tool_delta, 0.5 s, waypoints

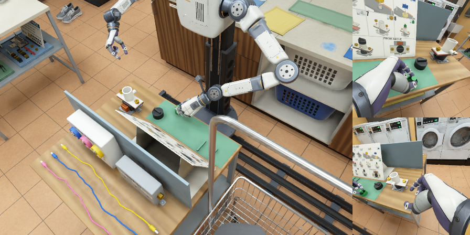R -379 964 1187, 54 71 -46, -65 0 -76, 22, tips 15 21 124, 15 72 125, 7 44 74, -10 41 66, -22 39 60. L -81 1098 908, -56 67 48, 65 0 76, 5, tips 15 -31 124, 16 -59 126, 6 -43 74, -10 -40 66, -21 -39 59. Base. Camera 1146, -7 79 61, 100 8 0

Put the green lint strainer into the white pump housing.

R500500500500500500499t500500500i500500500m500500500r500500500l500500500 L512500490500500500495t501487496i502511496m500500495r500500494l501499495
